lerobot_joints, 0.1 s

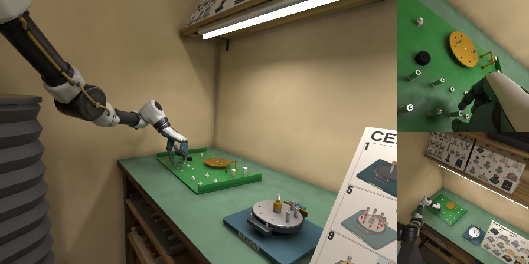R joints 39 -10 40 -48 -77 73, 573 -228 40, -18 -10 -98, 49 -87 0, 7, tips 15 31 124, 15 63 125, 6 44 75, -10 40 66, -21 39 59. Torso joints 426. Base. Camera -162 -671 323, 88 43 -19, 44 -90 4
{"j1.pos": 39.0, "j2.pos": -10.3, "j3.pos": 39.8, "j4.pos": -47.6, "j5.pos": -77.3, "j6.pos": 72.9, "grip.pos": 7, "thumb_x.pos": 14.7, "thumb_y.pos": 31.2, "thumb_z.pos": 124.0, "index_x.pos": 15.4, "index_y.pos": 62.6, "index_z.pos": 125.5, "middle_x.pos": 6.4, "middle_y.pos": 43.8, "middle_z.pos": 74.6, "ring_x.pos": -9.7, "ring_y.pos": 40.0, "ring_z.pos": 66.1, "little_x.pos": -21.3, "little_y.pos": 38.5, "little_z.pos": 59.4, "t1.pos": 426.2, "forward.pos": 0.0, "left.pos": 0.0, "turn_left.pos": 0.0}

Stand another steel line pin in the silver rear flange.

{"j1.pos": 39.2, "j2.pos": -10.2, "j3.pos": 39.1, "j4.pos": -47.6, "j5.pos": -76.9, "j6.pos": 73.3, "grip.pos": 7, "thumb_x.pos": 14.8, "thumb_y.pos": 31.5, "thumb_z.pos": 124.1, "index_x.pos": 15.4, "index_y.pos": 62.6, "index_z.pos": 125.5, "middle_x.pos": 6.4, "middle_y.pos": 44.0, "middle_z.pos": 74.6, "ring_x.pos": -9.7, "ring_y.pos": 40.3, "ring_z.pos": 65.5, "little_x.pos": -21.1, "little_y.pos": 38.6, "little_z.pos": 59.5, "t1.pos": 426.3, "forward.pos": 0.0, "left.pos": 0.0, "turn_left.pos": 0.0}
